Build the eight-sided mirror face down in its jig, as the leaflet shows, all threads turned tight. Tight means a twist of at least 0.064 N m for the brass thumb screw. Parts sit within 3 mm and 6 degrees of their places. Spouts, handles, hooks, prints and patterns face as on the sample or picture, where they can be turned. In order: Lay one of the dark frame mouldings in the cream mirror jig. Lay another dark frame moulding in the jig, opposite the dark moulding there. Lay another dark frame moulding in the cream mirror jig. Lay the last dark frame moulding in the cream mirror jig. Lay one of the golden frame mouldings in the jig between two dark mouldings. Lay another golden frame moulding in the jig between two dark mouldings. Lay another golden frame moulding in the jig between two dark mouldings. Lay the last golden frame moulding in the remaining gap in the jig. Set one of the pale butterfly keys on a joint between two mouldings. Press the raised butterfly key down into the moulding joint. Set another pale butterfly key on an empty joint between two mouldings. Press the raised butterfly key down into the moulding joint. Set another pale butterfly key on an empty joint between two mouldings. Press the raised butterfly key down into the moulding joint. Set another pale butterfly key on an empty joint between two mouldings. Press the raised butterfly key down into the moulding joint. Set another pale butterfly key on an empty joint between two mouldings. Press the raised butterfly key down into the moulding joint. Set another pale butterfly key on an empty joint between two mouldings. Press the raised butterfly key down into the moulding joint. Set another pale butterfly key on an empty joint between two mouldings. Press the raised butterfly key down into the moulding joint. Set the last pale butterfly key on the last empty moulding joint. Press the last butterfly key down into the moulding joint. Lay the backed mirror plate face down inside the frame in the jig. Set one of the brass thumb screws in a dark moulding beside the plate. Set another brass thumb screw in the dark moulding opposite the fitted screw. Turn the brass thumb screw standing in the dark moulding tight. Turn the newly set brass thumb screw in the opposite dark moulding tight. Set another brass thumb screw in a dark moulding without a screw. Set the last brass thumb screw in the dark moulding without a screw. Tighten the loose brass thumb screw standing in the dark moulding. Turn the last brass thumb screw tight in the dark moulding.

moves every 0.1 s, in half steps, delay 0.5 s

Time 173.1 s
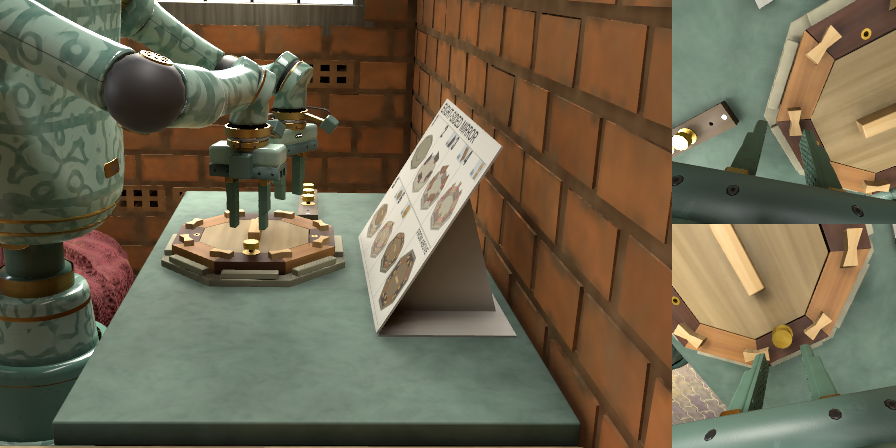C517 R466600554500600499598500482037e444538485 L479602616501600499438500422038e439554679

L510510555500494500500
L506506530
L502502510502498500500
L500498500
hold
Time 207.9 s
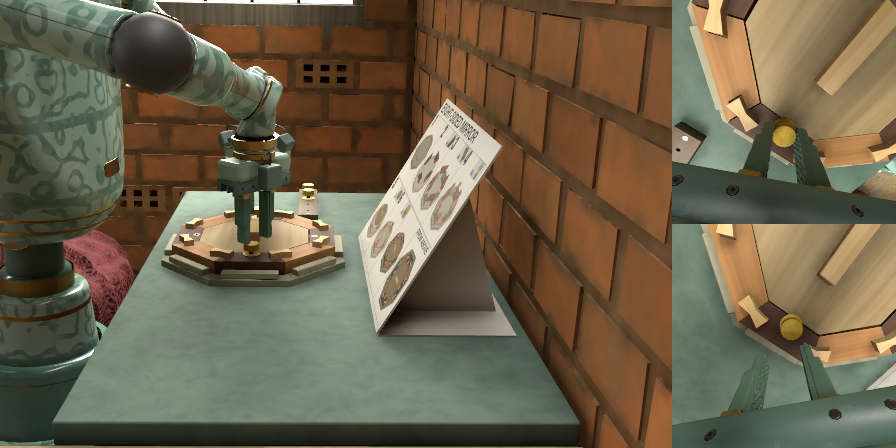C517 R469604547500600500563500578036e445527482 L464608604501600499403501476023e439559673

R500500500500386500500 L500500500500614500500
R500498500500386500500 L500500500500614500500
R500498500500388500500 L500500500500614500500
R500500500500388500500 L500500500500614498500e493508498
R500500500500386500500 L500500500500616498500
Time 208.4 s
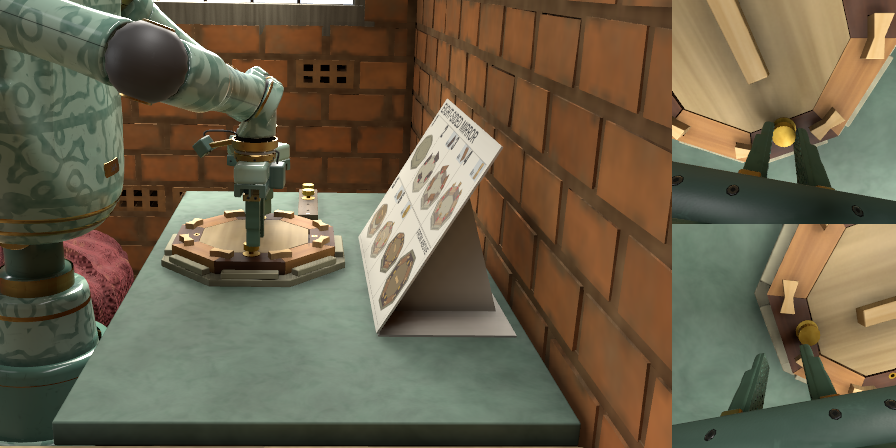C517 R469604546500600499483501599036e444530481 L464608604500600499430501572023e438561672

R500500500500386500500 L498500500500614500500
R498500499500394500500 L498500500500614500500e495508497
R498500499500434500500 L498500500500614500500
R500498500500474498500 L498500500500614500500
L498500500500614500500e495506495
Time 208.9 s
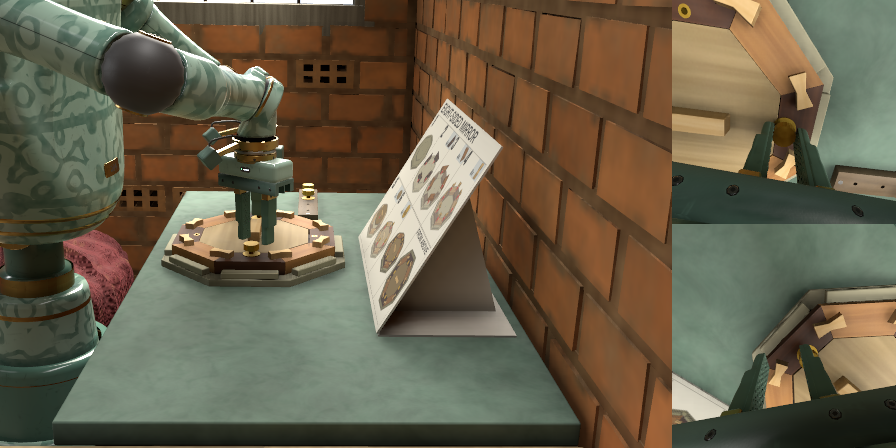C517 R469604546500600500407500536036e443533480 L464608604501600499527501596023e437562672

L498500500502606500500
L500500500502568500500
L500500498500528500500
hold
hold
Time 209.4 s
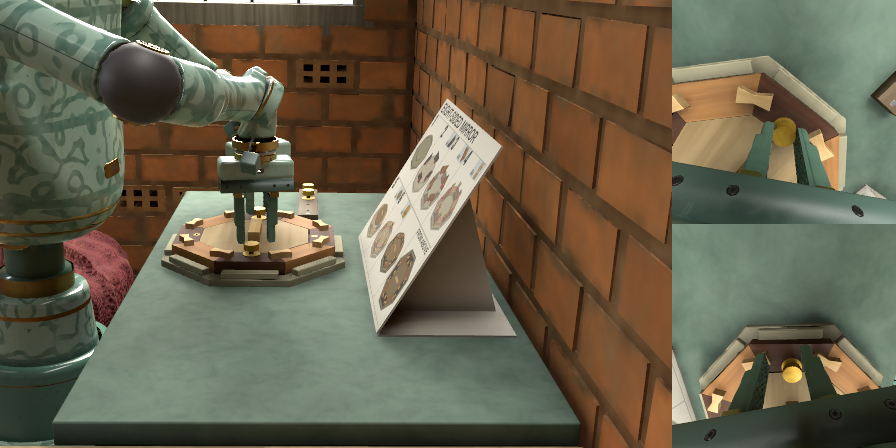C517 R469604546500600499403500475036e443535480 L465608604501600499597500525023e436563672

L498498500500500500518
hold
L498496500
L500494500
R498498500500492500500 L500490500
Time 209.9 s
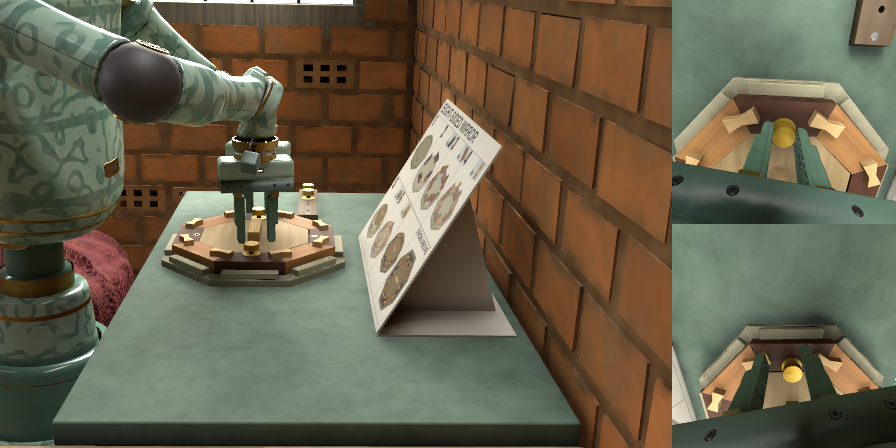C517 R469604546500600499403500476036e443535480 L465608604501600499599499485024e436564671

R500500500500480500500 L500484500500498500500
R500500500500444500500 L502480508500490500500
R498500500500408500500 L507482519500482500500
R498498500500390500500 L513486536500472500500
R500498500500386500500 L520490553500464500500
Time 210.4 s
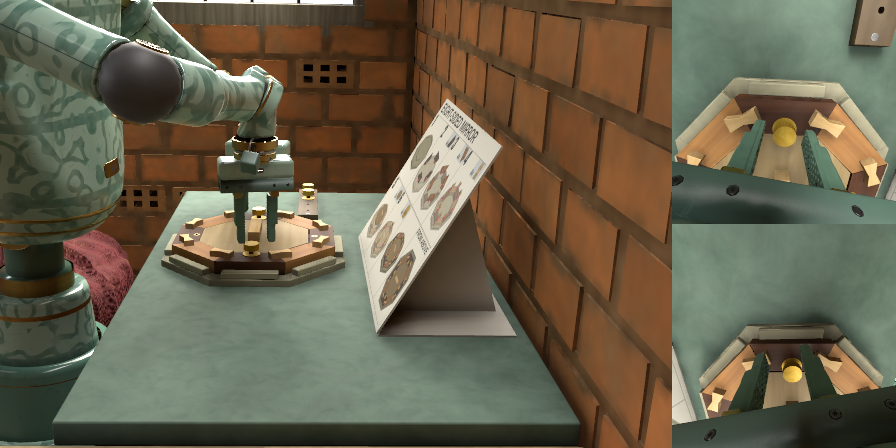C517 R469604546500600499403500475036e443535480 L464608604501600499599499485042e437563671

R500500500500386500500 L525492566500462500500e477482545
R500500500500386500500 L528496575498462500500e471482547
R500498500500384500500 L529498581500462500500e469480547
R500500500500386500500 L532500583500462500500
R498500500500386500500 L531500581500462500500
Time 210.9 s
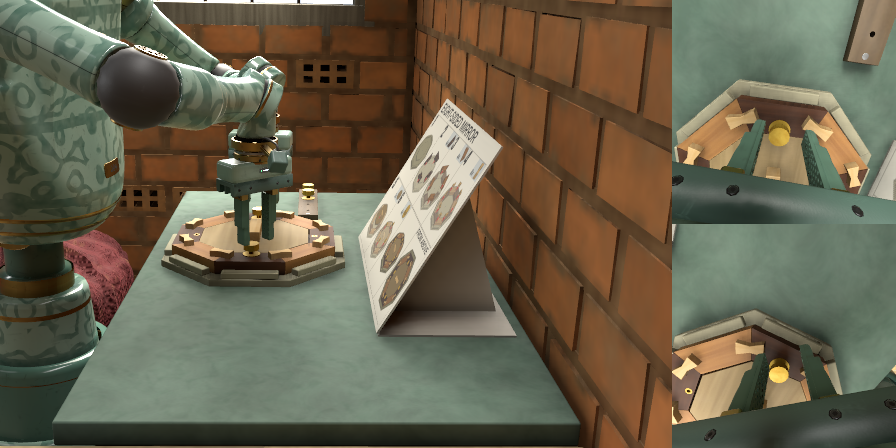C517 R469604546500600500441500419036e442537480 L467604609501600499600499501042e437559677

R498500499500386498500 L532500583500462500500
R500498500500386498500 L532500583500462500500
R500498500500394500500 L532500583502462500500
R500500500500432500500 L528502577502462500500
R500500498500474500500 L526504570500464498500
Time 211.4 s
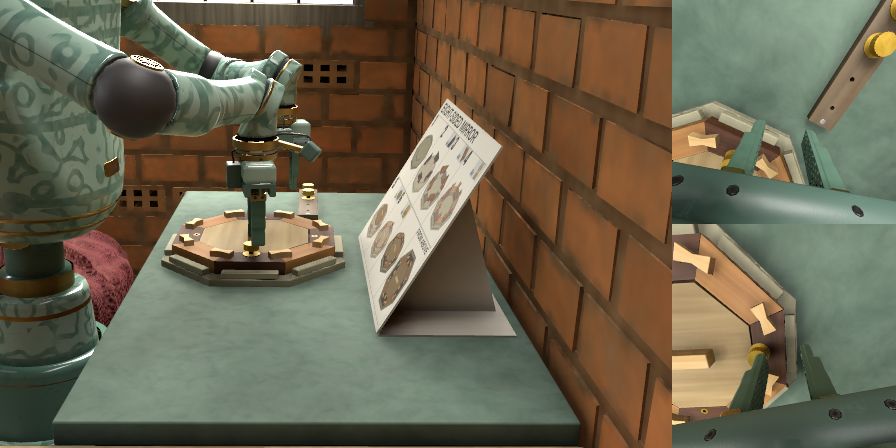C517 R469604546500600500540500409036e440540480 L475603630501600499594500535042e429553689

L521506557500468498500
L515504542500474500500
L508502523502484500500
hold
hold
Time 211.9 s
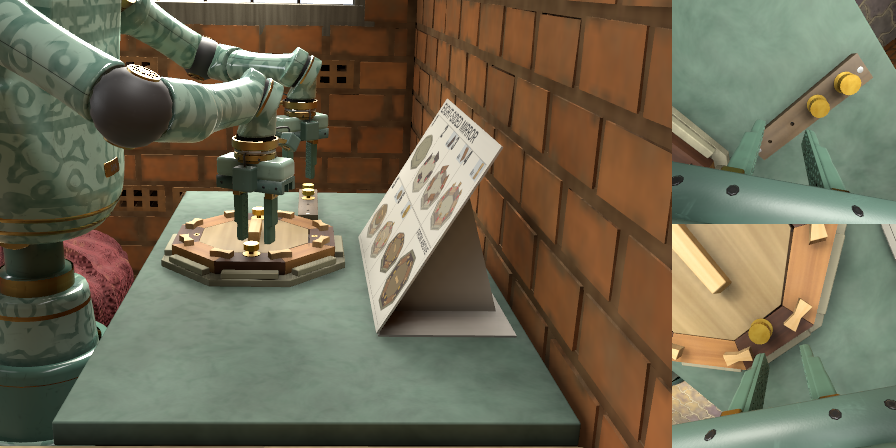C517 R469604546500600500594500466036e440542480 L482604649501600499578500563042e425548695

L498500500500500500500
L498502500
L500516500
L500530500
L498534500
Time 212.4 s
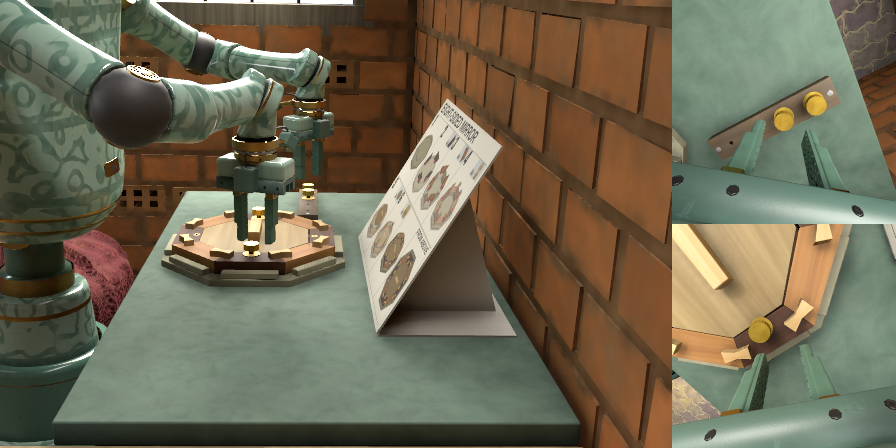C517 R469604546500600499595500468036e439542480 L486605658501600499564500577042e423546697

L498532500
L498524500
L500516498
L500508500
L500502500
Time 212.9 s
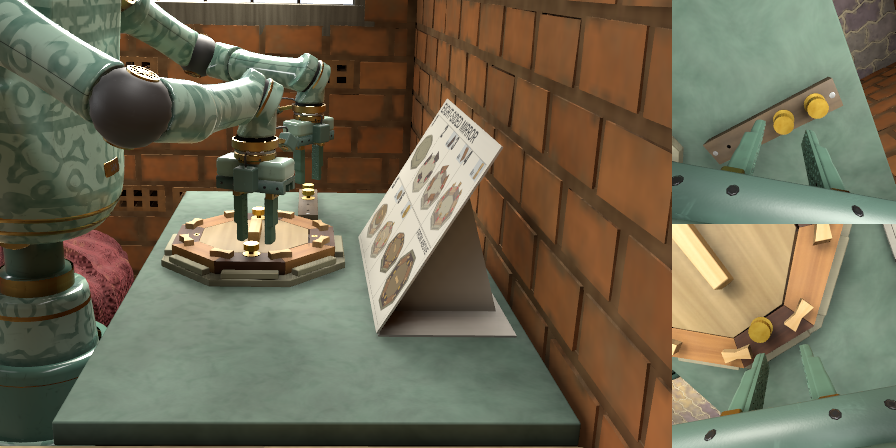C517 R469604546500600499595500468036e439542480 L486609658501600499564500577042e423548696

hold
hold
L500498500500500500460
L500498500500500500460
L498498500500500500472
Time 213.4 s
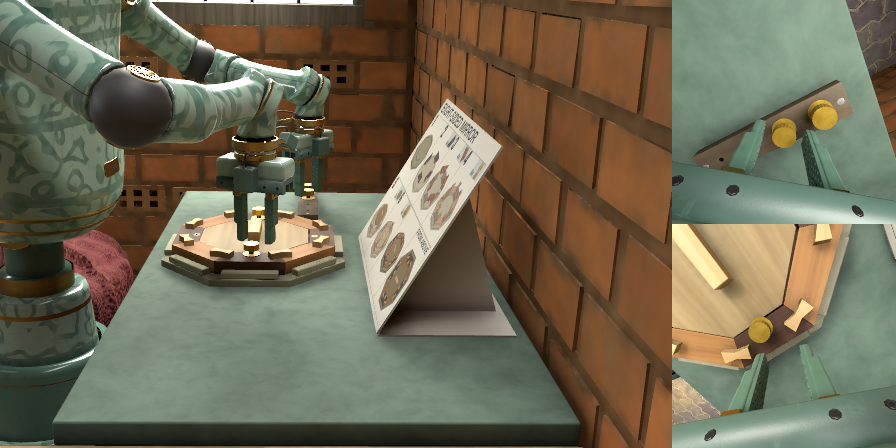C517 R469604546500600499595500468036e439542480 L486614659501600499564500577042e422550695

hold
L500490498
L500476498
L497462495500496500500
L490454486500486500500
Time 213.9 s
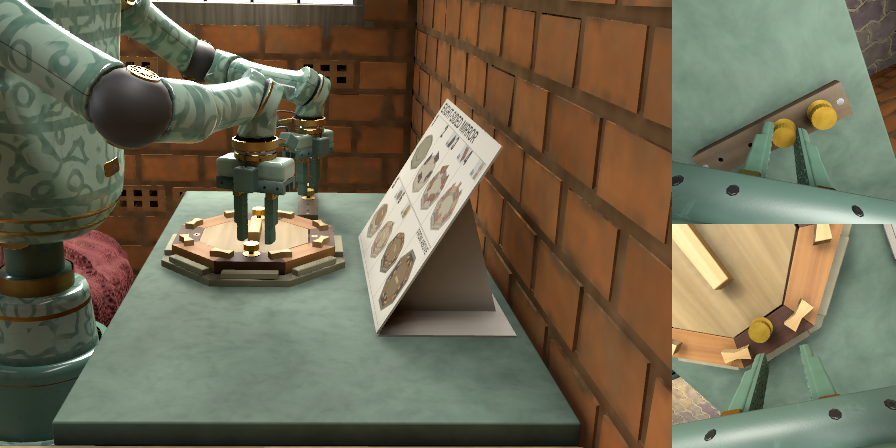C517 R469604546500600499595500468036e439542480 L486614659501600499564500577024e422550695

L482450470500476500500
L473452451500470500500
L462460433500466500500
L454470419498464500500
L450480412499462502500
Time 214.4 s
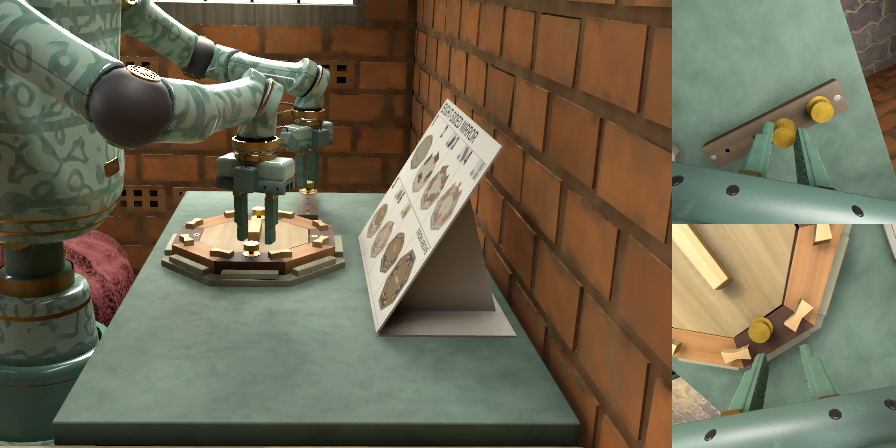C517 R469604546500600499595500468036e439542480 L485607657501600499561500579024e423547697

L447492408499462502500e527524470
L447498406500462500500
L446500404500464500500
L447498406500464500500
L447500406498462500500
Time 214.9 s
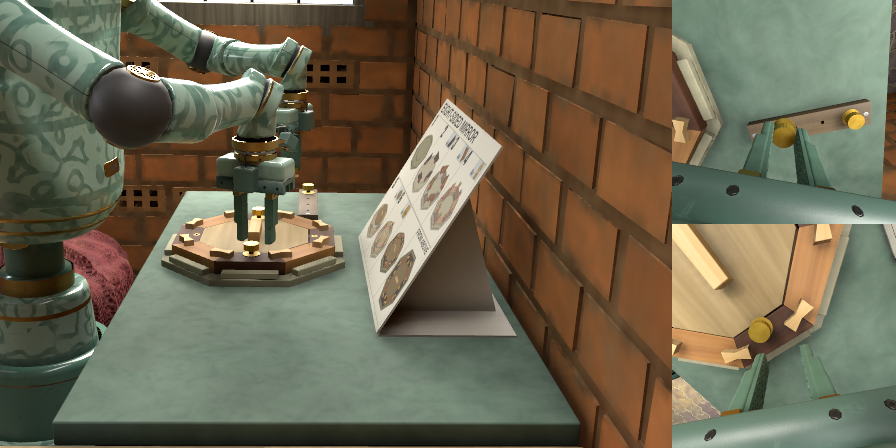C517 R469604546500600499595500468036e439542480 L475598639502600499534500594024e427545695

L447500406498462500500
L447498406499462502500
L447498406498462500500e544518421
L447498406500462500500e542516413
L450498410500464500500
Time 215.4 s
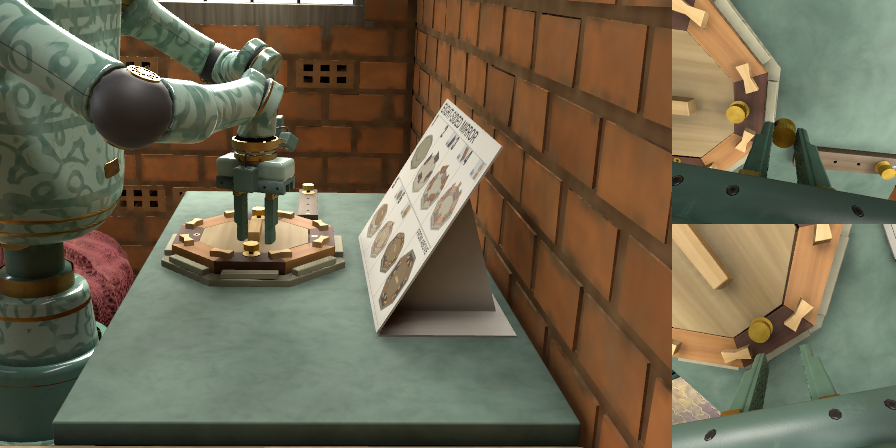C517 R469604546500600499595500467036e440542480 L461598615502600499501501600024e437552684

L451500415498462500500
L459500428498464500500
L467498444498470500500
L478498464498478500500
L490498484
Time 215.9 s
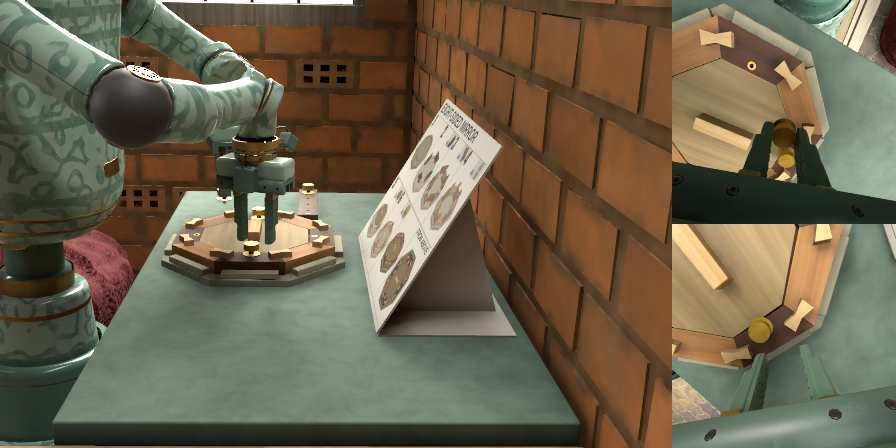C517 R469604546500600499595500468036e440542480 L447597590501600500468501595024e449556662

hold
hold
L499522502e483524504
L497544503e469540508
L497544503e471536507
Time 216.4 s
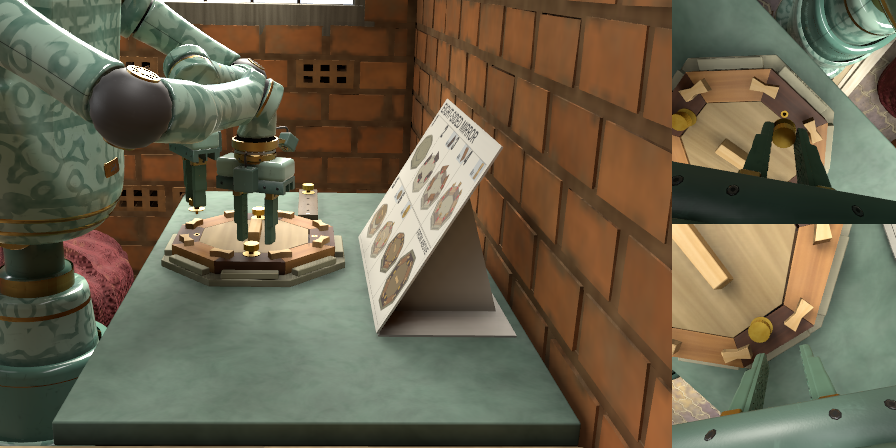C517 R469604546500600499595500468036e440542480 L440597578501600499447502585024e453555649

L499530502500500500500e479524505
L499520502
L498514500
L500510500
L500512500500508500500
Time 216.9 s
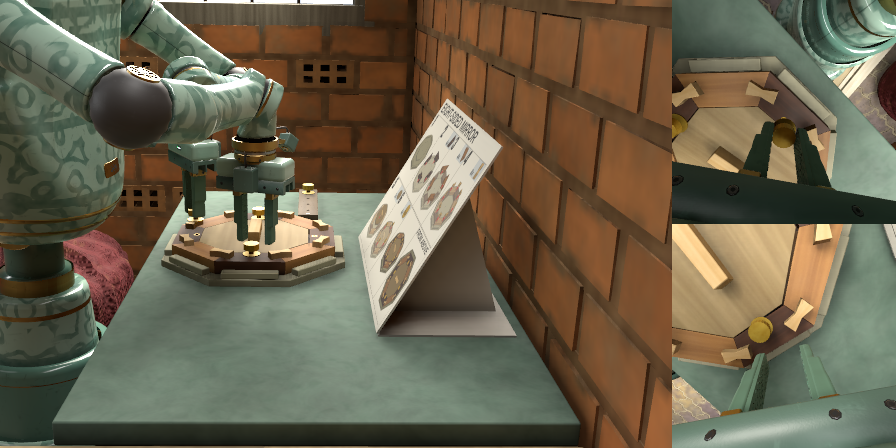C517 R469604546500600499595500467036e440542480 L439604578501600499447501585024e449561650

L500514500500546500500
L498512500500588500500
L498510500500610500500e488514501
L498510500502614500500e485516500
L499508502502616500500e487514499
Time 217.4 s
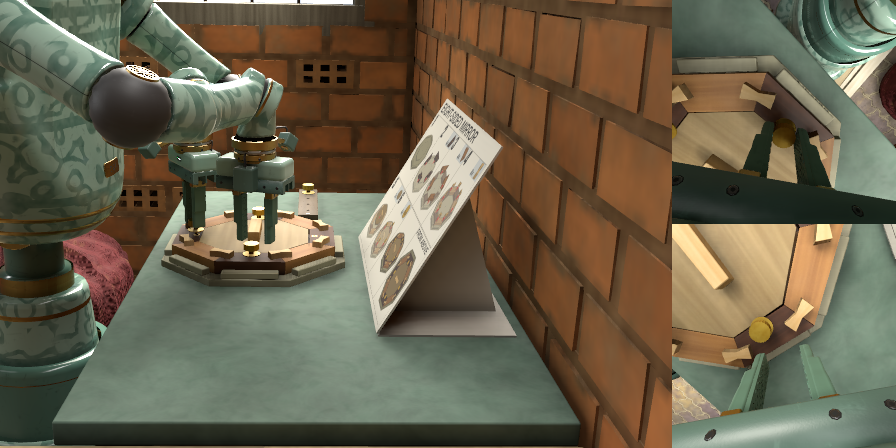C517 R469604546500600499595500468036e440542480 L439607578501600499449502586024e447563650

L499508502500608502500e488512501
L499508502500570502500
hold
L496500499500506500500
hold
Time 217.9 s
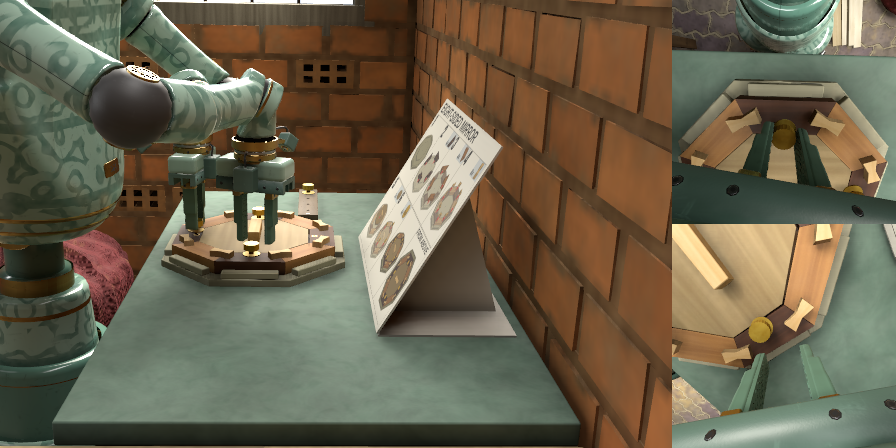C517 R469604546500600499595500468036e440542480 L439607578501600499537501593024e445565650

hold
L496498499500500500518
hold
L498496500
R500498502500498500500 L500494500
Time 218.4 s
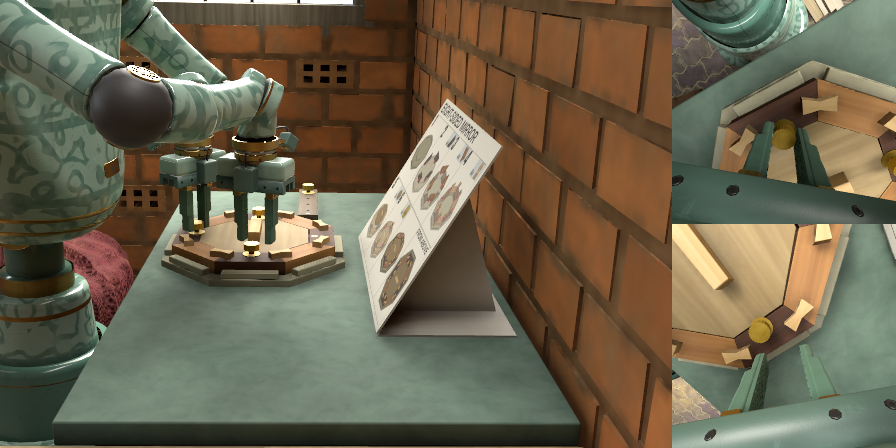C517 R469604546500600499595500468036e440542480 L440609578501600499564500577024e444566650

R500494502500494500500 L500488500
R498488500500490500500 L500484502500498500500
R498484499500488500500 L504480509500490500500
R497486503500486500500 L512480522500482500500
R490490511500484500500 L521482540500474500500
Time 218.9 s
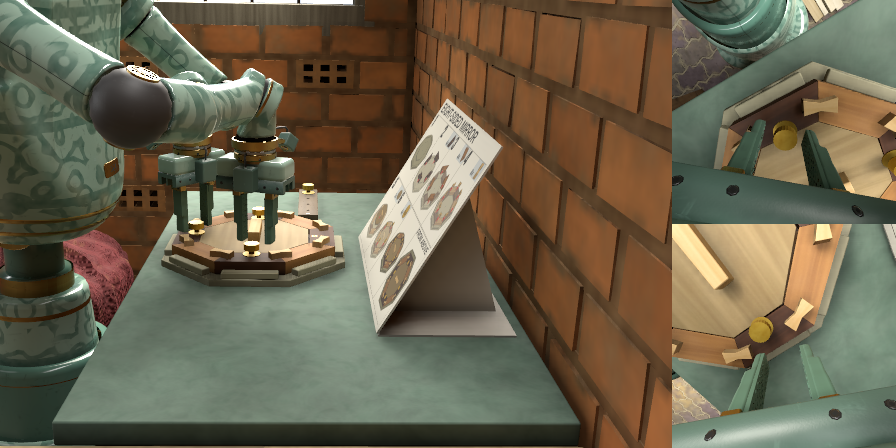C517 R469604546500600499595500468036e440542480 L439608578501600499564500577042e444566650

R483494521500482500500 L530488558500466500500
R473496530500482500500 L536494575500462502500e481482577
R464498538500484500500 L541496587500464502500e471482586
R460498543500484500500 L542498592500464500500e467478587
R460500545500484500500 L545500594502464500500e464474584
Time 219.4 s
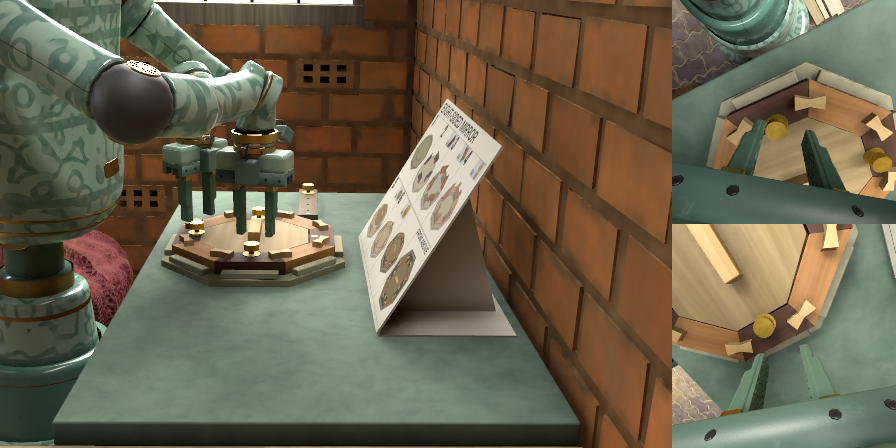C517 R468601547500600500598500479036e440540480 L442603583501600499555500584042e447561655

R460500545500484500500 L547500593502464500500
R458500546500484500500e509512537 L547498595500464500500
R458500546500484500500e508514539 L545500596500464500500
R460498545500484502500 L547500593502464500500
R460498545500482502500 L547498593502464500500
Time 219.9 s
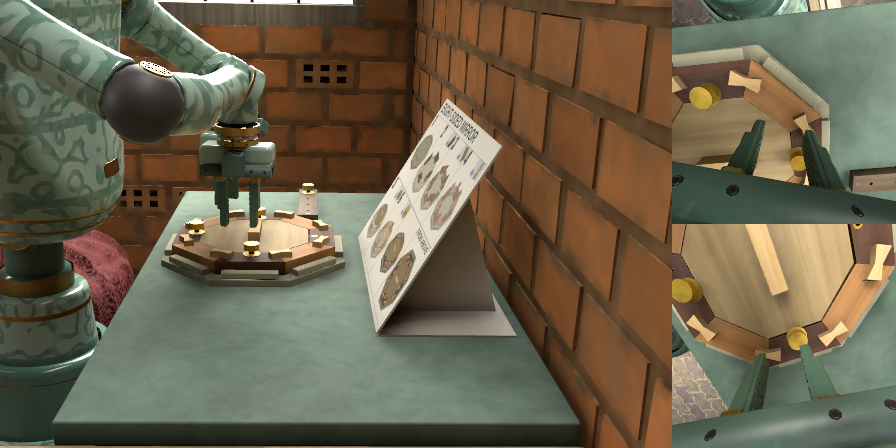C517 R460601557500600500600500495036e443542486 L453603605500600499523501597042e440556677

R460500543500484500500 L545498594500464498500
R461500543500484500500 L545500594500464498500
R465498540500484500500 L545500596502464500500
R471500530500486500500 L547498593502464500500
R479500522500488500500 L546500591500464500500
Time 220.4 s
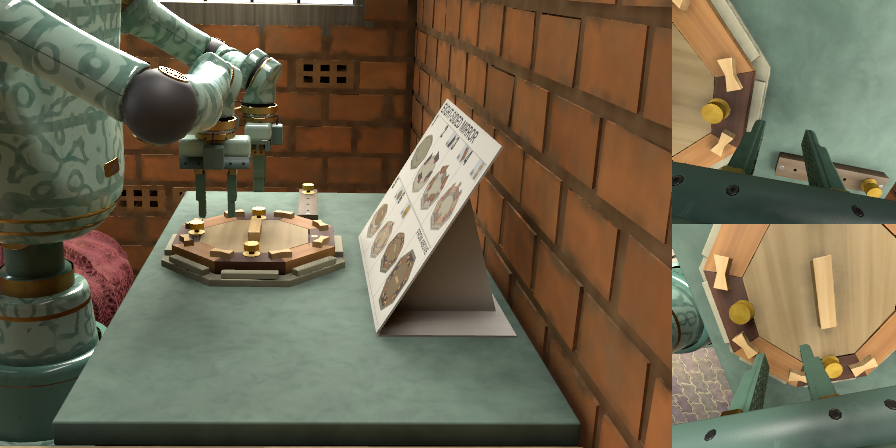C517 R449601569500600500599500510036e445544497 L465602630500600499490501600042e429546693

R488500511 L543504588500464500500
L539508581500464498500
L531510564501468498500
R500498500 L522508546502474500500
L510504524502484500500
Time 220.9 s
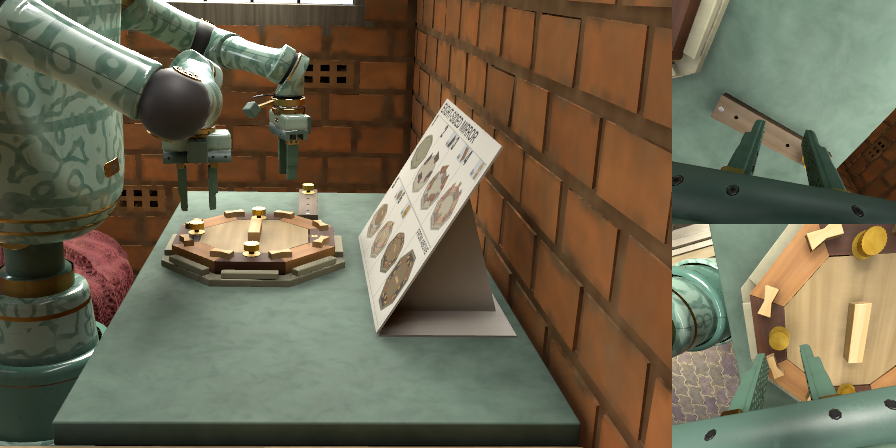C517 R441601578500600499597500523036e447545506 L478603654501600499458501591042e422538702

L504500509
hold
hold
R500514500 L500516498
R498530500 L500532498
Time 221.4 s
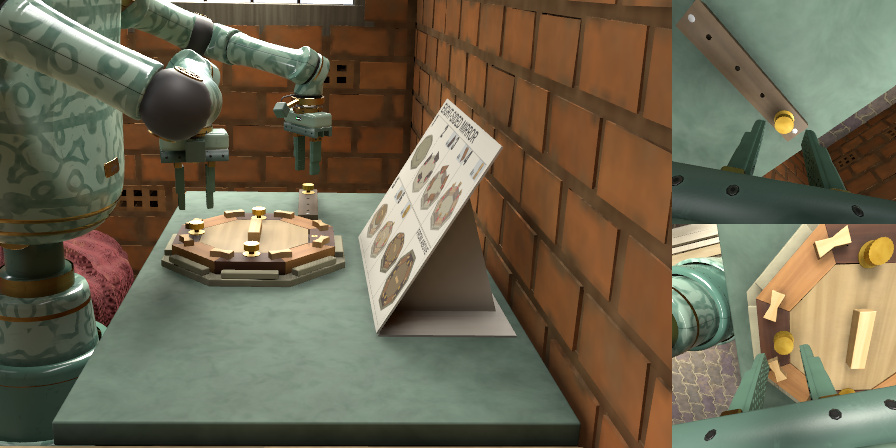C517 R440601579500600499597500524036e447545507 L485605670501600499436501577042e421537703

R498536500 L498536499
R500532500 L498532499
R498524500 L498524499
R498516499 L500516500
R500508500
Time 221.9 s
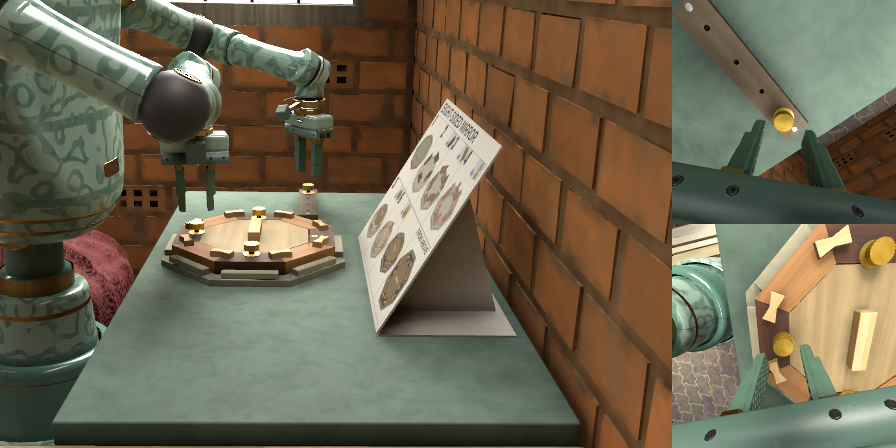C517 R440604579500600499597500524036e446547507 L486608670501600499436501577042e421538702

hold
hold
hold
R498498499500500500483 L498500500500500500460
L500500500500500500460
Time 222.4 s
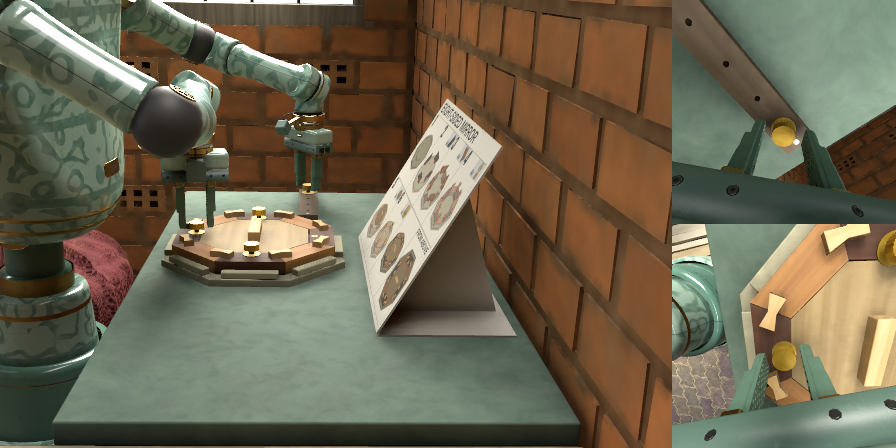C517 R440610579500600499597500524036e444551507 L486614670501600499436501577042e421541701

R500500500 L500500500500500500469
R500500500
L500490498
R500500500500504500492 L500476498
R500500500500530500500 L499460496500496500500
R500500500500572500500e500502498 L499452490500490500500
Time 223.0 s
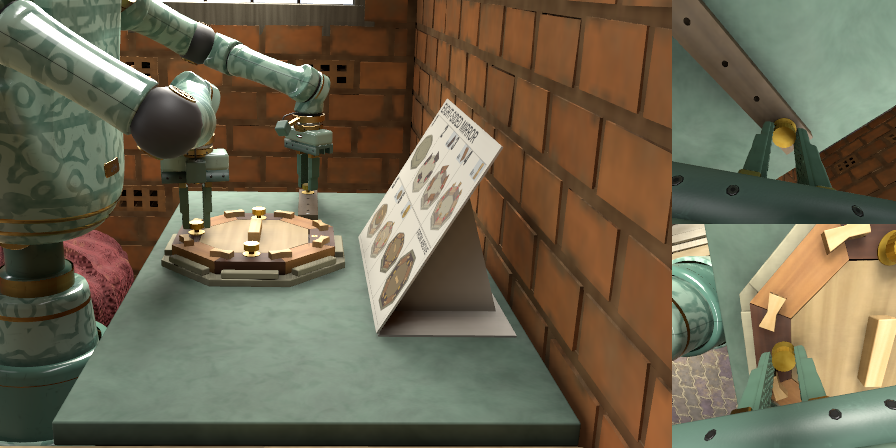C517 R440610579500600499597500524024e444551507 L486614670501600499436501577024e421541701

R500500500500602500500 L502450475498480500500
R498500500500614500500 L502454458498474500500
R498500500500614498500 L504460445500470500500
R500500500500614498500e502496500 L504468435500470502500
R500500500500614500500 L504478427500470502500
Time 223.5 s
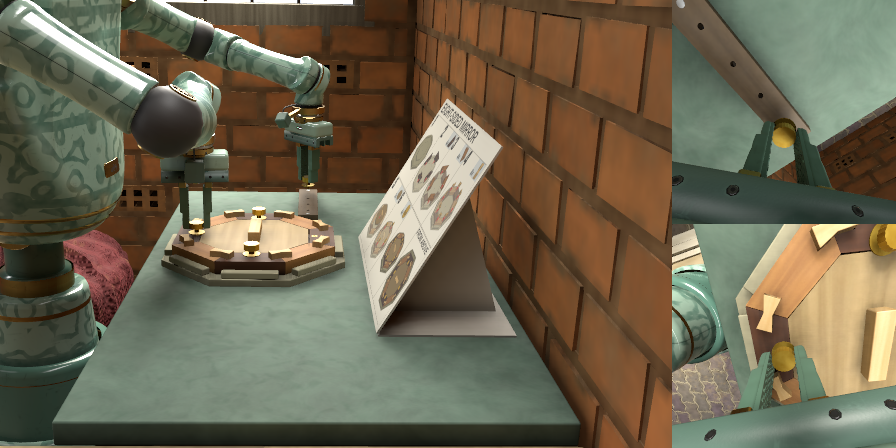C517 R440610579500600499600500499024e444551507 L486607669502600499433501575024e421538702

R500500500500614500500 L503490425500468500500
R500500500500614500500 L505498424500468500500
R500500500500614498500e502496500 L505500422498468500500
R500500500500614498500 L503500423498468500500
R498500500500614500500 L503500425500470498500
